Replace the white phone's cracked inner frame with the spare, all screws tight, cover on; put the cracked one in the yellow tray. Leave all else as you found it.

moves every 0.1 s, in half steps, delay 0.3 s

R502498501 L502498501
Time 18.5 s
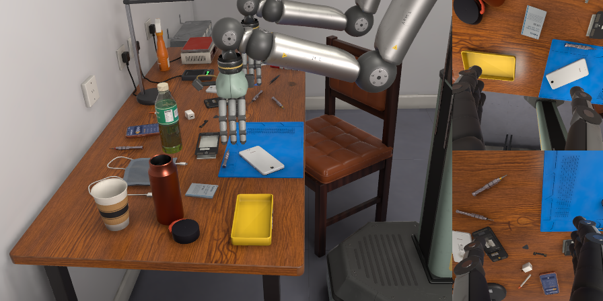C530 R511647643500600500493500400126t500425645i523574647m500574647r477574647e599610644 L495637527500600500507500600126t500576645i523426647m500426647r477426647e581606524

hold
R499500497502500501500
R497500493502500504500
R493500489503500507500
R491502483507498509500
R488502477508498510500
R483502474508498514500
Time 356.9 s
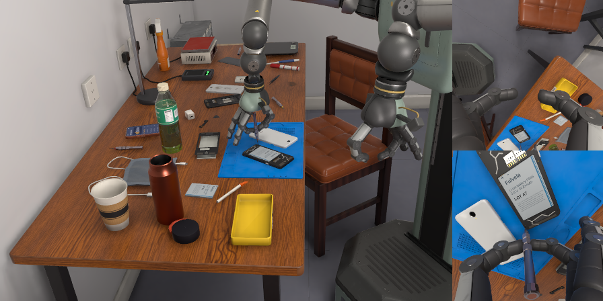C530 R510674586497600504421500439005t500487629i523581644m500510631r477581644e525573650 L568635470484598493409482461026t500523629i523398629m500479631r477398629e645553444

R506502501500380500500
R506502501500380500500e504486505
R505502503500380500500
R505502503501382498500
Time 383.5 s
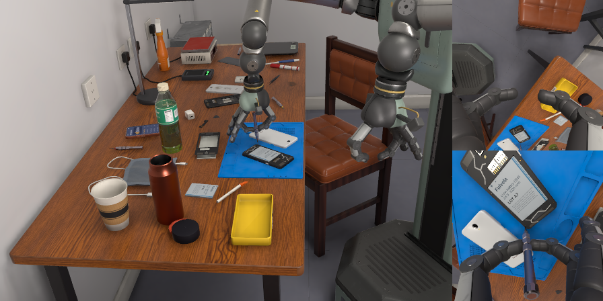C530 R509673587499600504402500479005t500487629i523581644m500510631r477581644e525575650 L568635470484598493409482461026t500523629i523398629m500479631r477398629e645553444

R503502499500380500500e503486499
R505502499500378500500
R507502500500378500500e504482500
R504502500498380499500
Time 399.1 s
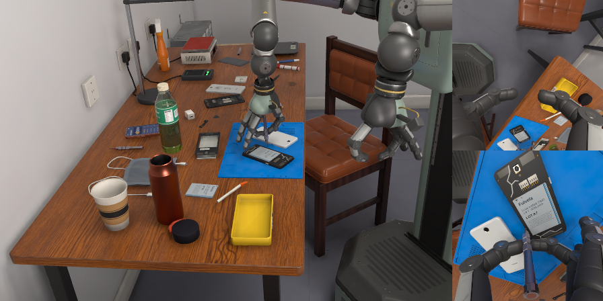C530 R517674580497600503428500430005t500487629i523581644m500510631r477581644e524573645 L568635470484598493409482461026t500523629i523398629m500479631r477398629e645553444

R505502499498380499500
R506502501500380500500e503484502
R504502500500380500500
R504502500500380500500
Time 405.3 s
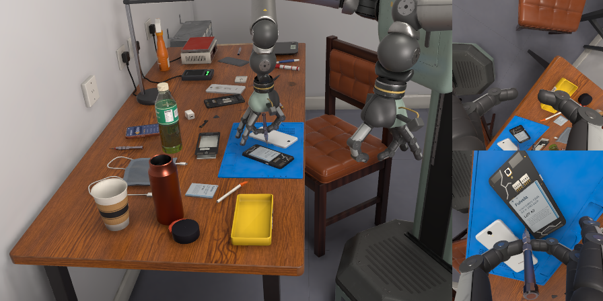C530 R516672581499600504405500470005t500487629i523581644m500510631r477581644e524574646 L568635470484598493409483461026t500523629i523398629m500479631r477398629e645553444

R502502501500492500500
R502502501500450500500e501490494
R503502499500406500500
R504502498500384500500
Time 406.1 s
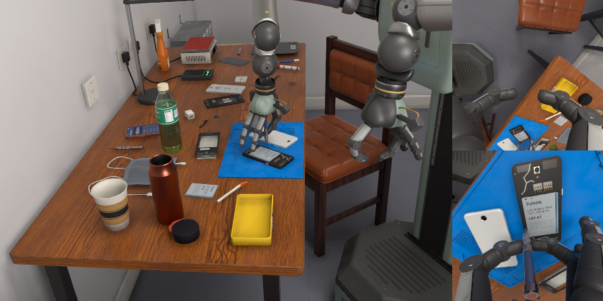C530 R517674580496600502455500411005t500487629i523581644m500510631r477581644e525571645 L568635470484598493409482461026t500523629i523398629m500479631r477398629e645553444

R505502503500380500500
R505502503500380500500e505484503
R505502503501380498500
R504502505501380498500
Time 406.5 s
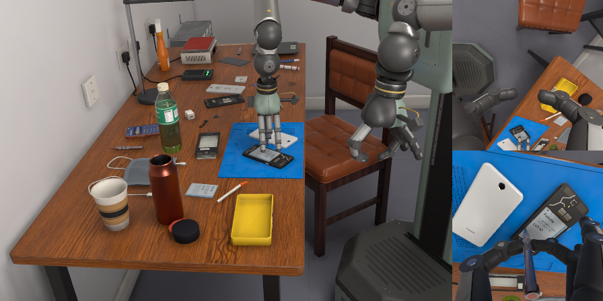C530 R518674580496600499541501409005t500487629i523581644m500510631r477581644e525568646 L568635470484598493409482461026t500523629i523398629m500479631r477398629e645553444

R504502505498380499500e504484500
R503502507498382499500
R503502507500382500500e499504502
R501502505500382500500
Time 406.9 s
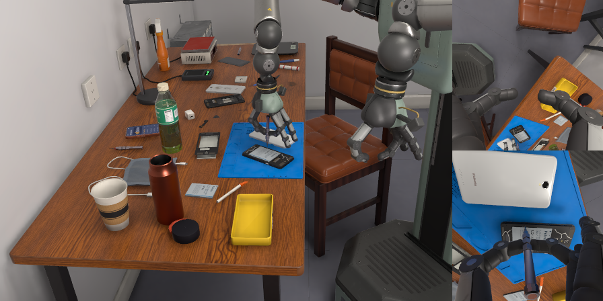C530 R518674580498600497594501465005t500487629i523581644m500510631r477581644e527564646 L568635470484598493409482461026t500523629i523398629m500479631r477398629e645553444

R501502505500380500500e497510501
R501502505500378500500
R500502504501380498500e494514499
R498502503501380498500
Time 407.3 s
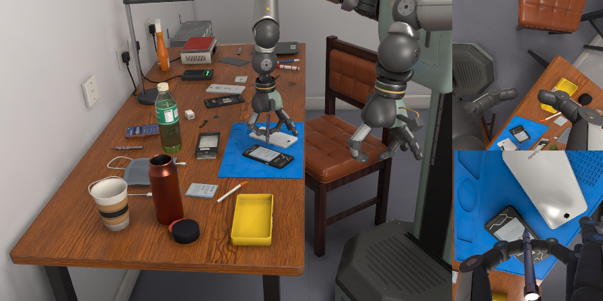C530 R519674581501600497580501559005t500487629i523581644m500510631r477581644e527564647 L568635470484598493409482461026t500523629i523398629m500479631r477398629e645553444

R497502505498380499500e495514492
R498502503498378499500
R498502503500380500500
R497502501500380500500e497504486
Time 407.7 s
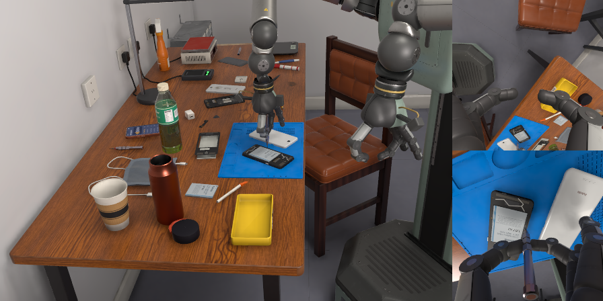C530 R518674581503600500516500599005t500487629i523581644m500510631r477581644e526566646 L568635470484598493409482461026t500523629i523398629m500479631r477398629e645553444

R498502499500380500500
R498502499500380500500
R500502500500388500500
R502502501500430500500
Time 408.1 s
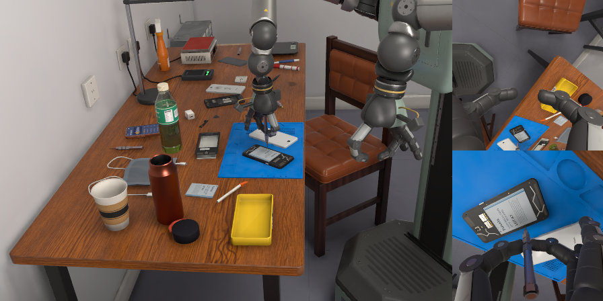C530 R517674581502600503425500566005t500487629i523581644m500510631r477581644e526565643 L568635470484598493409483461026t500523629i523398629m500479631r477398629e645553444

hold
R501502503500496500500
hold
hold
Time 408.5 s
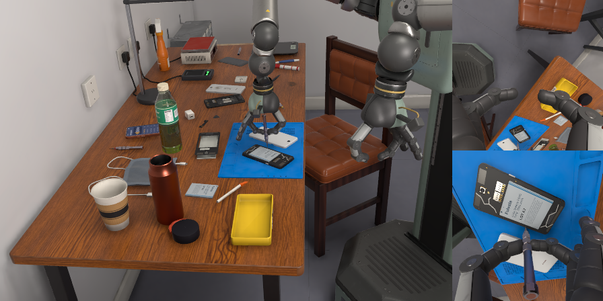C530 R517674581500600504402499518005t500487629i523581644m500510631r477581644e526563641 L568635470484598493409482461026t500523629i523398629m500479631r477398629e645553444

hold
R501492503
R501486503500510500500
R502488501500550500500
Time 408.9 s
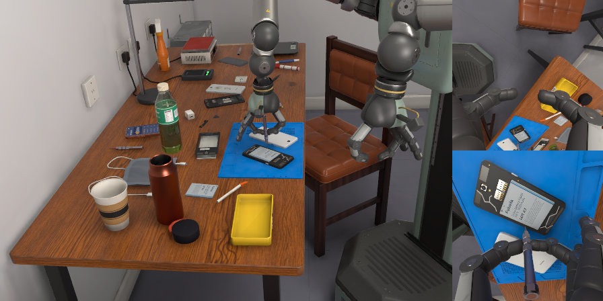C530 R517674581500600504402499518005t500487629i523581644m500510631r477581644e526563641 L568635470484598493409482461026t500523629i523398629m500479631r477398629e645553444

R505494503500594500500
R504498505500616500500e496518514
R504498505500618500500
R506498501500618500500
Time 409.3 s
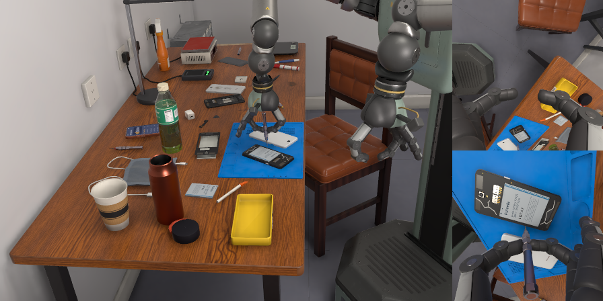C530 R517672581502600503421500561005t500487629i523581644m500510631r477581644e526564643 L568635470484598493409483461026t500523629i523398629m500479631r477398629e645553444

R506500501500618500500
R504500500500618500500e498518515
R504498500502620501500
R505498499502618501500
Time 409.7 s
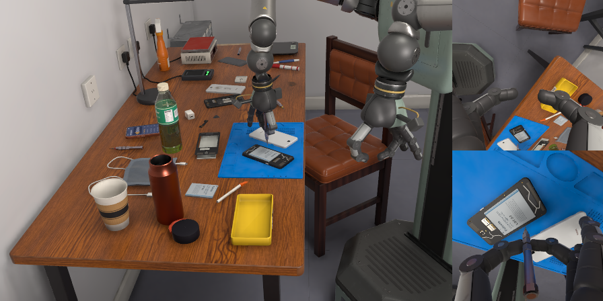C530 R518672582504600500497500600005t500487629i523581644m500510631r477581644e526569648 L568635470484598493409482461026t500523629i523398629m500479631r477398629e645553444

R504500498499618502500
R504500498499620502500e499514509
R504498498500618500500
R502498497500620500500
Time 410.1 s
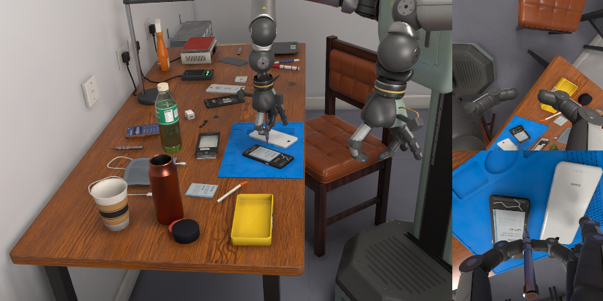C530 R518672581502600497576501565005t500487629i523581644m500510631r477581644e525573651 L568635470484598493409483461026t500523629i523398629m500479631r477398629e645553444

R500498496500620500500e497514498
R499498497500618500500e499492490
R499498497500618500500e499488490
R498498499500618500500
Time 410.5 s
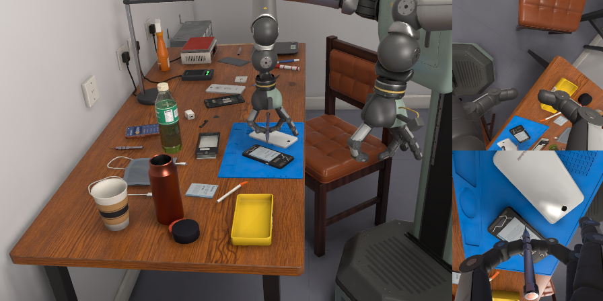C530 R518672580499600496600500492005t500487629i523581644m500510631r477581644e525576652 L568635470484598493409482461026t500523629i523398629m500479631r477398629e645553444

R498498499500618500500e499490483
R497500501500620500500
R497498501500618500500e498496485
R498500503500620500500e500488481
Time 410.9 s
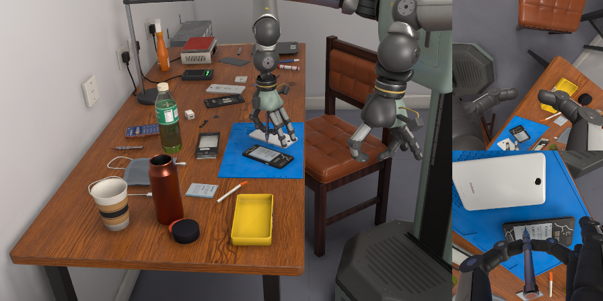C530 R518672580497600498557500418005t500487629i523581644m500510631r477581644e525574649 L568635470484598493409483461026t500523629i523398629m500479631r477398629e645553444

R498498503500620500500
R500498504500618500500e499492486
R498498503500618500500e499488486
R498498503501618503500
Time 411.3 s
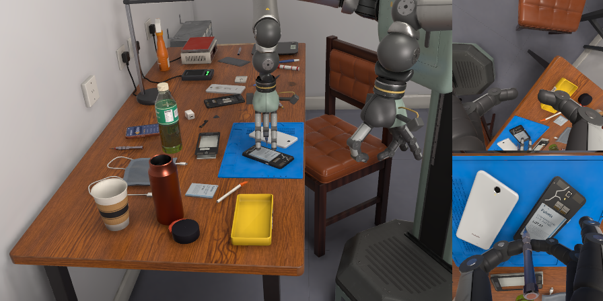C530 R517672580496600501472500404005t500487629i523581644m500510631r477581644e525573647 L568635470484598493409483461026t500523629i523398629m500479631r477398629e645553444

R501500505502612501500e497514498
R501498505500570500500
R501498503500524500500
R502498501
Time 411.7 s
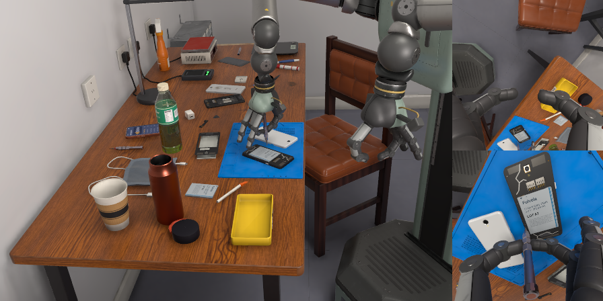C530 R516672581498600504408500460005t500487629i523581644m500510631r477581644e524572645 L568635470484598493409483461026t500523629i523398629m500479631r477398629e645553444

hold
R502500501
R502508501
R502514501
R502510501
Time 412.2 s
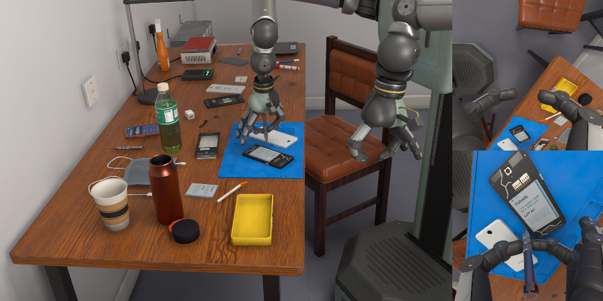C530 R516672581499600504405500470005t500487629i523581644m500510631r477581644e524573645 L568635470484598493409482461026t500523629i523398629m500479631r477398629e645553444

R502502501499492502500
R502502501500450500500
R503502499500406500500e502486497
R504502498498386499500
